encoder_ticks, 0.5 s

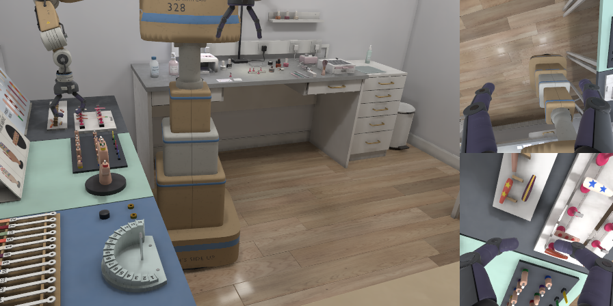R joints 26 81 -71 102 -46 -17 -17, 197 -503 822, 0 0 -100, -50 87 0, 48, tips 0 -33 130, 0 32 130. L joints 125 11 -104 91 -84 33 -103, 386 135 1186, 0 0 -100, 0 -100 0, 126, tips 0 75 146, 0 -74 147. Torso joints 612. Base. Camera 1801 -176 1412, -88 19 -43, 18 98 5
2345,2970,1236,3209,1520,1859,1852,48,0,-33,130,0,32,130,3466,2179,868,3080,1095,2428,875,126,0,75,146,0,-74,147,612,0,0,2048

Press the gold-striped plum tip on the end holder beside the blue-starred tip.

2272,3004,1164,3135,1685,1926,1122,48,0,-32,130,0,31,131,3466,2179,868,3079,1095,2427,874,126,0,75,146,0,-74,147,612,0,0,2048
